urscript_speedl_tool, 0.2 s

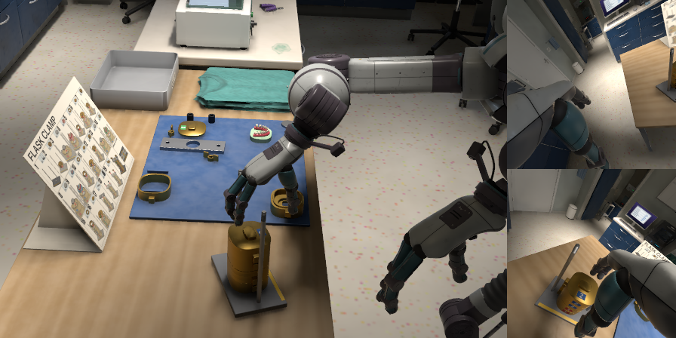R 57 824 1112, -1 100 -1, -95 -1 -30, 107, tips 22 -6 153, 33 120 155, 9 122 154. L 301 698 757, -1 100 0, 91 1 40, 119, tips 22 14 152, 30 -130 154, 6 -130 154. Base. Camera 1019, 2 54 84, 100 -4 0

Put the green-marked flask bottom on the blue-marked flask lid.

speedl(in_tool([-0.071, -0.172, 0.011, 0.00, 0.00, 0.13]), a=5) # right
rq_move(37) # right
set_thumb([-0.004, 0.009, 0.003]) # right
set_index([0.000, -0.008, 0.000]) # right
set_middle([0.000, -0.005, 0.000]) # right
speedl(in_tool([0.000, 0.000, 0.000, 0.00, 0.00, 0.00]), a=5) # left
rq_move(0) # left
set_thumb([0.000, 0.000, 0.000]) # left
set_index([0.000, 0.000, 0.000]) # left
set_middle([0.000, 0.000, 0.000]) # left
set_base([0.000, 0.000, 0.00])
